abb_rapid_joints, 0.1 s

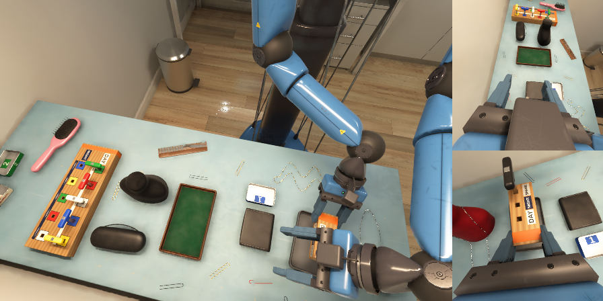R joints -44 4 80 -35 -67 -112, 484 11 104, 59 -16 -79, -25 -97 1, 50. L joints -20 37 51 48 -83 -88, 578 -141 248, -15 -73 -67, -97 24 -3, 65. Torso joints 845. Base. Camera 609 -261 729, -45 -1 -89, -6 100 1
T_ROB_R: MoveAbsJ [-44.0,4.4,79.7,-35.0,-66.9,-112.2], vmax, fine, tool0;
T_ROB_R: g_MoveTo 49.7;
T_ROB_L: MoveAbsJ [-20.1,37.2,51.3,48.1,-82.8,-88.3], vmax, fine, tool0;
T_ROB_L: g_MoveTo 65.0;
Set_torso [845.0];
Set_base [0.0,0.0,0.0];

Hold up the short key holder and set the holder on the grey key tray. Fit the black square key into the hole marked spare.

T_ROB_R: MoveAbsJ [-43.4,5.9,72.4,-36.6,-61.5,-108.9], vmax, fine, tool0;
T_ROB_R: g_MoveTo 39.7;
Set_base [0.1,-0.2,0.0];
